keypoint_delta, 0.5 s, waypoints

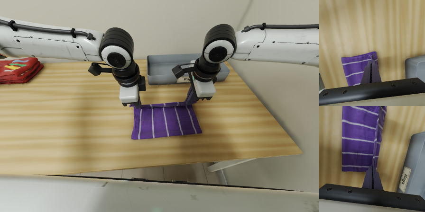R 129 364 303, -1 98 18, -7 -18 98, 2. L -90 364 282, -1 98 18, -7 -19 98, 2. Base. Head 3 53. Camera 436, 0 80 61, 100 0 0

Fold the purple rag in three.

R506517441498497523498495513 L505517440500495515500497525 B500500500 E500499
